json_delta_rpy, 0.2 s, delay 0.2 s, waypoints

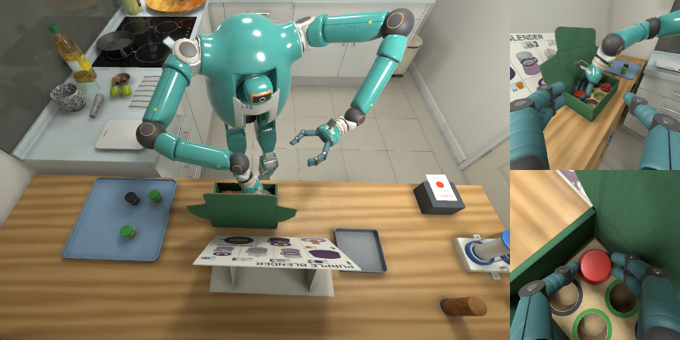R 549 -84 50, 44 24 -87, 56 -83 6, 45, tips 0 -31 145, 12 31 146, -12 31 146. L 429 95 218, 30 -93 -21, -95 -30 1, 84, tips 0 51 145, 12 -50 146, -12 -50 147. Base. Camera 872 -180 882, -52 12 -85, 24 97 -1

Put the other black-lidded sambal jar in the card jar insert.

{"right": {"position": {"x": -0.7, "y": -0.7, "z": 19.0}, "rotation": {"roll": 0.5, "pitch": -0.1, "yaw": -0.7}, "thumb": {"thumb_x": 0.0, "thumb_y": -0.5, "thumb_z": 0.0}, "index": {"index_x": 0.0, "index_y": -0.1, "index_z": 0.0}, "middle": {"middle_x": 0.0, "middle_y": -0.1, "middle_z": 0.0}}, "left": {"position": {"x": 0.2, "y": -0.1, "z": 0.2}, "grip": 0.67, "thumb": {"thumb_x": 0.0, "thumb_y": 0.1, "thumb_z": -0.1}, "index": {"index_x": 0.0, "index_y": -0.1, "index_z": -0.1}, "middle": {"middle_x": 0.0, "middle_y": 0.2, "middle_z": 0.7}}, "base": {"forward": 0.1, "left": 0.1, "turn_left": 0.0}}
